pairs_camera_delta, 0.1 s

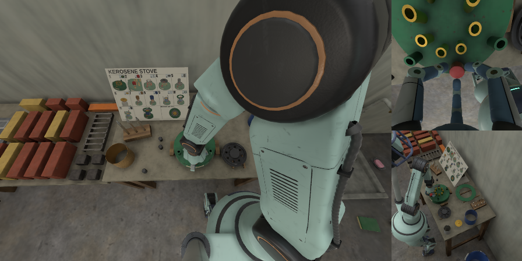R -4 139 667, 0 46 89, 77 57 -29, 36, tips 0 -27 146, 23 13 146, -22 13 146. Base. Head 0 62. Camera 747, 0 -46 -89

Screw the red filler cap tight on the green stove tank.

position x=+0 y=+0 z=+1 rotation rx=+0.0 ry=+0.1 rz=+0.1 grip=-5 thumb thumb_x=+0 thumb_y=+4 thumb_z=+0 index index_x=-4 index_y=-2 index_z=+0 middle middle_x=+4 middle_y=-2 middle_z=+0 | base forward=+0 left=+0 turn_left=+0.0 | head pan=-0.1 tilt=-0.2
